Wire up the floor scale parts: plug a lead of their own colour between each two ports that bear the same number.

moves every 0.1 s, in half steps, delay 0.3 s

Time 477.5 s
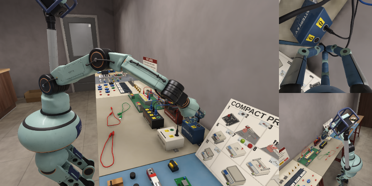C519 R576586411563567539558426533006t500487646i509504645m491504645e461515419

hold
hold
R502508500498498500500
R504516500
R506516500
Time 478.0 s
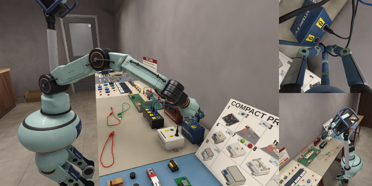C519 R576586411563567539558426533006t500487646i509504645m491504645e461515419

R506512500
R506508500
R506508500
R504508500
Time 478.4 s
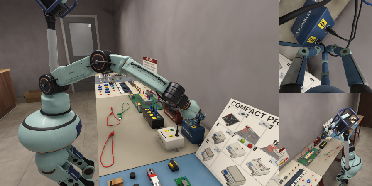C519 R577589411563567539558426534006t500487646i509504645m491504645e462518419

R504508500i495499498
R502508500
R500508500
Ri495497497
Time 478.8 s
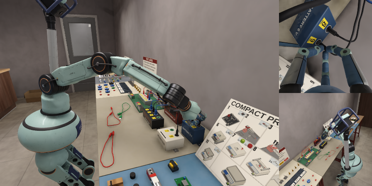C519 R578590411563567539558426534005t500487646i508505645m492505644e463520419

R498508500
Rm504497498
hold
R500506498
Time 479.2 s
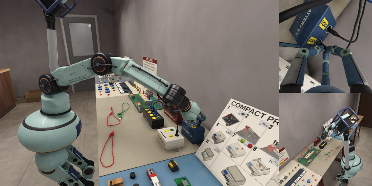C519 R578590412563567539558425534006t500487646i508507645m492506645e463520419

hold
hold
R498506498
R496506498
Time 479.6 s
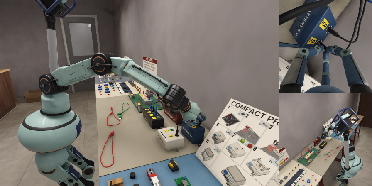C519 R578590411563567539558425534006t500487646i508507645m492506645e463520419

R494506498
R494506498
R496506498
hold
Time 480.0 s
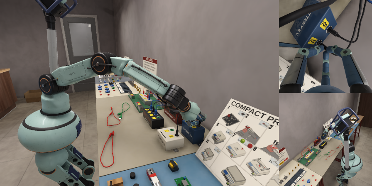C519 R577590411563567539558425534006t500487646i508507645m492506645e463519419

hold
R500504500493500512500
R502504500486500523500
R504502502482500527500
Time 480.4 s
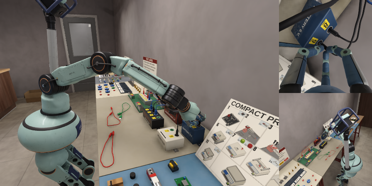C519 R577590411563567539558426534006t500487646i508506645m492506645e463519419

R504498500482500525500
R504496500482500525500
R504496500484500523500
R502500500491500513500
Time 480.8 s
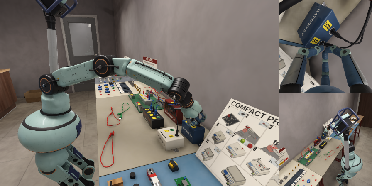C519 R577591411550581531569441542002t500487646i506503643m493503644e465525421

hold
R498498500
R498498500500500500500
hold
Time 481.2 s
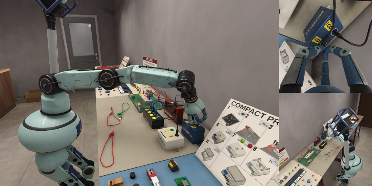C519 R577591411540588525575453546002t500487646i506503643m493503644e469538422

hold
hold
R492468497498508502500t500494500i511506503m490507502
R482438495498516504500t500489500i515509503m486509502
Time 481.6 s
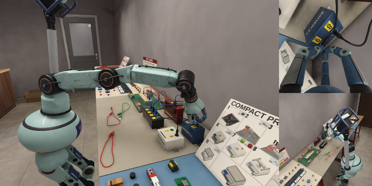C519 R577591411540588525575453546002t500487646i506503643m493503644e469538422

R476424496498518504500m487508503
R476428494498516504500
R476428492498514504500m497502501
R476428492500516504500
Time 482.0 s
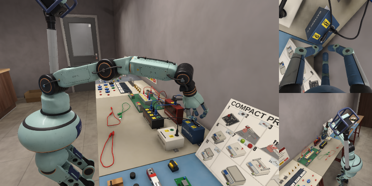C519 R574580410541589520580455539027t500477646i518510646m482510646e466522424

R476426494500518506500
R478432494498518506500
R488460497
R496488500
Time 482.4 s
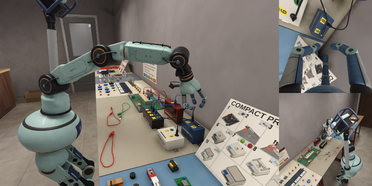C519 R568562408540591513587458528032t500476646i521512646m479512647e461509426

hold
R500500500500500500500
hold
R500500500
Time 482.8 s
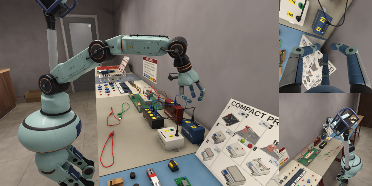C519 R567559408539591511588459526032t500476646i521512646m479512647e459507427

Rt500492503i507504503m493504502
Rt500473506i523513506m477513505
Rt500458504i539523503m461523503
Rt500454497i541524497m459524497
Rt500468494i529517494m471517494
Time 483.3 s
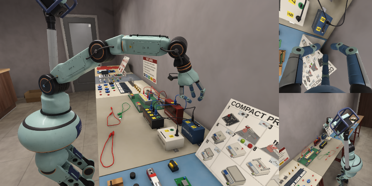C519 R567559408539591511588459526041t500471648i525514648m475514648e459507427

hold
Rm494503498
Ri502501499
hold
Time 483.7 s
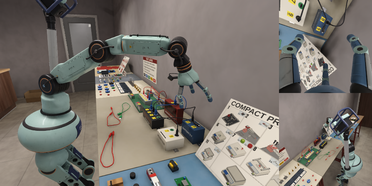C519 R567559408539591511588459526141t500421647i568539648m432539648e459507427

Rt500506501i495497500m505497500
Rt500514500i490494500m511494500
Ri490494500
Rt500509499i491494499m509495499
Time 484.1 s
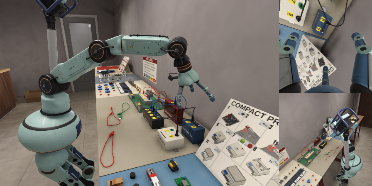C519 R567559408539591511588459526142t500418646i571541647m429541647e459507427

Rt500505500i490494500m509495500
Rt500504500i490494500m510494500
Rt500505500i489494500m510494500
Rt500506500i490494500m510494500
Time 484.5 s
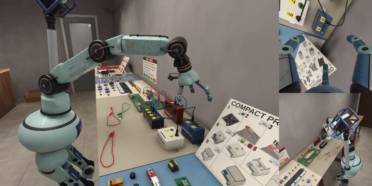C519 R567559408539591511588459526117t500433646i558533647m442534647e459507427

Rt500508500i490494500m510494500
Rt500509500i489494497m510494498
Rt500509500i490494494m510494495
Rt500509500i490494490m510494491
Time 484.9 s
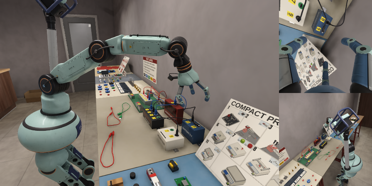C519 R567559408539591511588459526094t500440647i545526647m454527647e459507427

Rt500508500i489494489m512493488
Rt500512494i490495492m510494491
Rt500512490i491495496m509495495
Rt500512488i493496498m507496498
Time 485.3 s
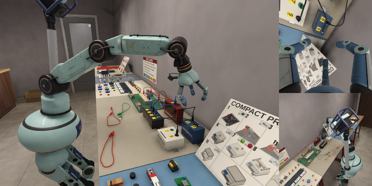C519 R567559408539591511588459526065t500451647i531518639m468519640e459507427

Rt500511491i496497499
Rt500509496
Rt500507498
Rt500505499m501500500
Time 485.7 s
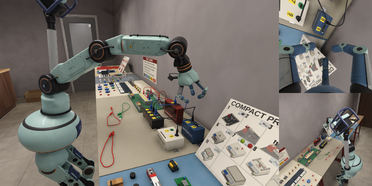C519 R567559408539591511588459526039t500467635i521512633m478512633e459507427

Rt500495502i497499499m503499499
Rt500502500i499500500m501500500
hold
Rm499500501
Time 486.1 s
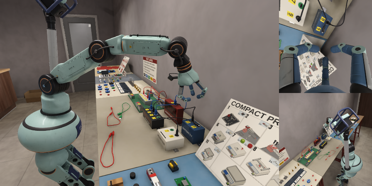C519 R567559408539591511588459526031t500475632i520511632m480512632e459507427

hold
hold
hold
R500500502 B500499500
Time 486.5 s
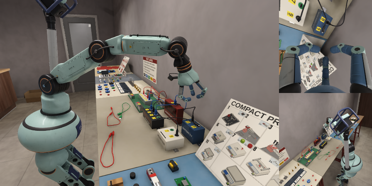C519 R567559408539591511588459526029t500477632i519511632m481511633e459507427

R498500506 B500497500
R497500510 B500495500
R497502512 B500493500
R495500514 B500492500
R495500516 B500491501
R495500520 B500490501
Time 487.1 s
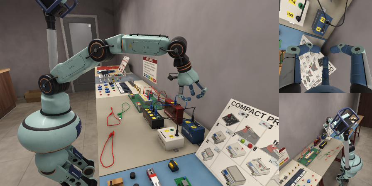C519 R567559408539591511588459526029t500477632i519511632m480511633e459505426

R494500522 B500488500
R492500523 B500487500
R492500523 B500486501
R492498525 B500485501
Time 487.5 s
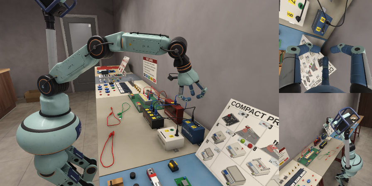C519 R567559408539591511588459526029t500477632i519511632m480511633e459501424

R492500527 B500485500
R492500529 B500485500
R490500529 B500484501
R490500529 B500484501
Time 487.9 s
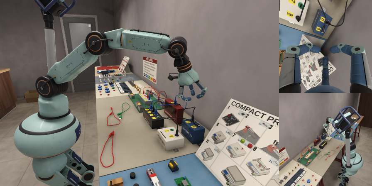C519 R567559408539591511588459526029t500477632i519511632m480511633e458496422

R492500529 B500484500
R492500529 B500484500
R492500527500502500500 B500484501
R492500527 B500485501
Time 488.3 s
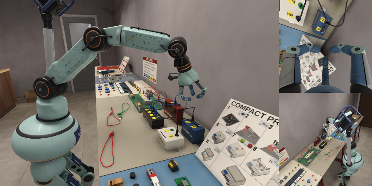C519 R567559408539591511588459526029t500477632i519511632m480511633e458492419

R492500527 B500485500
R492500523 B500486500
R492500521 B500488501
R494498522 B500489501
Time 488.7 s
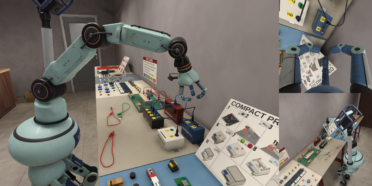C519 R567559407539591511588459525029t500477632i519511632m480511633e457489415

R494500522 B500490500
R495500516 B500491500
R497500512 B500493500
R497500512 B500494500
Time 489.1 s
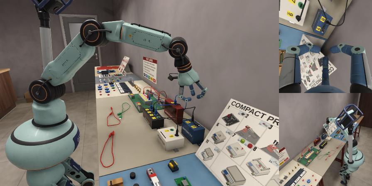C519 R567559407539591511588459525029t500477632i519511632m480511633e457487413

R497500510 B500495500
R498500506
hold
hold
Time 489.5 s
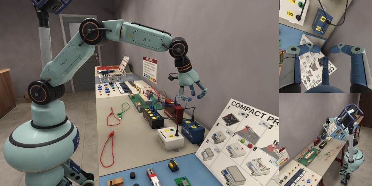C519 R567559407539591511588459525029t500477632i519511632m480511633e457486411

hold
hold
hold
hold
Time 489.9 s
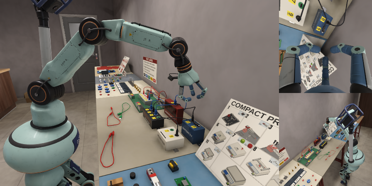C519 R567559407539591511588459525029t500477632i519511632m480511633e457486411

hold
R509524507498500506500
R521548514497498510500
R527560518497498512500
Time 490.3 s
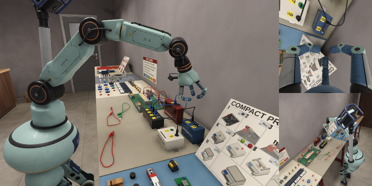C519 R567559407539591511588459525029t500477632i519511632m480511633e457486411

R527558518497498512500
R525558518497498512500
R525556516497498512500
R525556516497498512500
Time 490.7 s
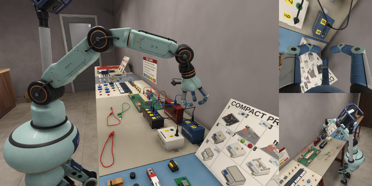C519 R572571411531595509591468528029t500477632i519511632m480511633e467498412

R523554516497498510500
R515534509498498506500
hold
hold
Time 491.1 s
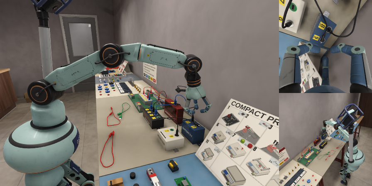C519 R576583414522597507593477530029t500477632i519511632m480511633e476515413

R498500500
hold
hold
R500520500500506502500
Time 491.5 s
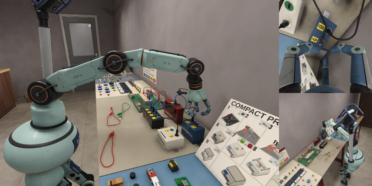C519 R577584415521597507593478530029t500477632i519511632m480511633e477517414

R500542500500514504500
R500552500498516504500
R500548500498514504500
R500540500500508502500
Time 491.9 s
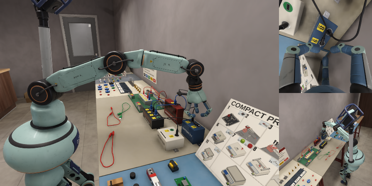C519 R577589414520598506594479525029t500477632i519511632m480511633e478520414

R500530500
R500522500i501500501
R500516500
hold
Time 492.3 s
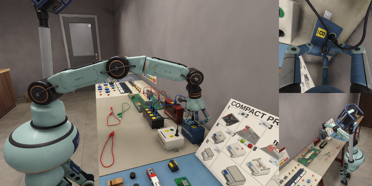C519 R577598414519598504596481519029t500477632i519511632m480511633e479523414

Rt500500501
hold
hold
hold
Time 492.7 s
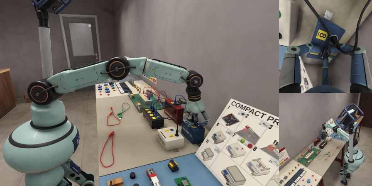C519 R577599414519598504596481519029t500478632i520512633m480511633e479524414

Rt500499502
Rt500504501i495497500m505497500
hold
Rt500504500i495497499
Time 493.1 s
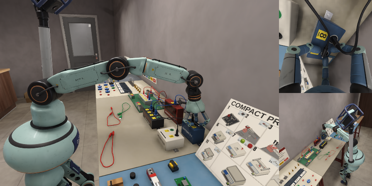C519 R577599414519598504596481519029t500478632i520512633m480511633e479524414

Rt500503500i495497499m505497499
Rt500503501i495497500m505497500
Rt500503501i495497500
Rt500498501i495497500m499500500
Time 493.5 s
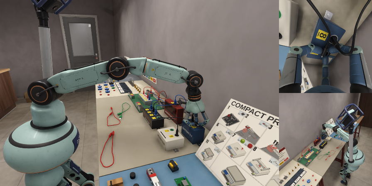C519 R577600414519598504596481519018t500483632i515509633m486508633e480524414

Rt500497500i495497499
Rt500502498i497498497m504497497
Rt500506497i495497495m508495495
Rt500508496i492495493m511494493
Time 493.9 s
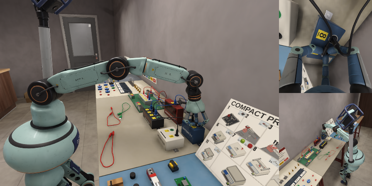C519 R577599415519598504596481519014t500483633i511507633m487508633e479524415

hold
hold
hold
hold
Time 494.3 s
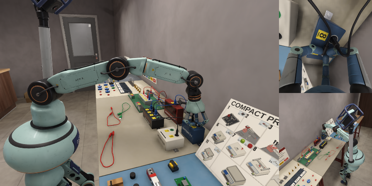C519 R577600414519598504596481519008t500485632i507507631m492507631e480524414

R500494500
R500486500
R500480500
R498480498
R496480498
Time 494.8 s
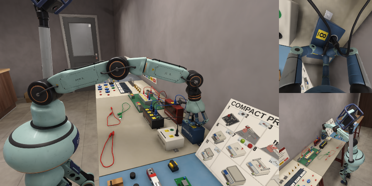C519 R577598414519598504596481519008t500485632i507507631m492507631e479524415

R496480500
R496486500
R498496500
hold
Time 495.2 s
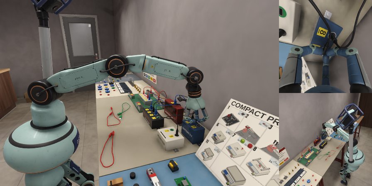C519 R576594414519598504596481519008t500485632i507507631m492507631e478521414

hold
R490474497502500494500
R478446494503500486500
R464428493503500484500
R458426495505500486500
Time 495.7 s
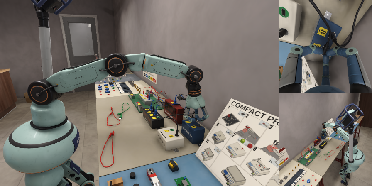C519 R576593414519598504596480519008t500485632i507507631m492507631e477516414

R452424492505500490500
R446428492502500494500
R439434491
R431444490500500500500
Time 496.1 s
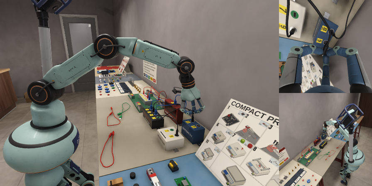C519 R569577413530595507593469518008t500485632i507507631m492507631e464494414

R425458488500500504500
R419470484499500508500
R417482479497500512500
R416496475497500514500
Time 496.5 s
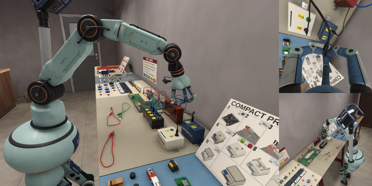C519 R554564411533594508592466518008t500485632i507507631m492507631e449479414

R418510469497500514500
R420518466497500516500
R427530464497500518500
R433542463495500518500
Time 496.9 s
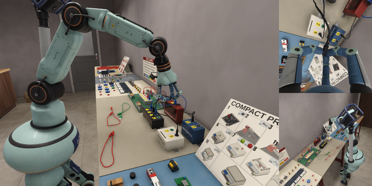C519 R536561405526596506595474518008t500485632i507507631m492507631e438470413

R441554465495500518500
R448560468497500518500
R456570470497500514500
R462576475497500510500
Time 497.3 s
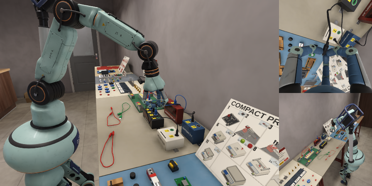C519 R520569397514599503597485519008t500485632i507507631m492507631e435469412

R469580482497500508500
R475584484498500506500
R481586486500500506500
R485586489500500506500
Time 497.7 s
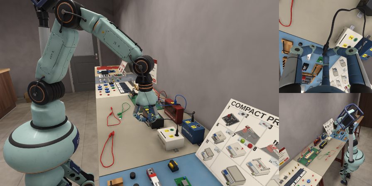C519 R510585391505600501598495519008t500485632i507507631m492507631e440472409

R491584493
R494578496
R496570498
R498560500
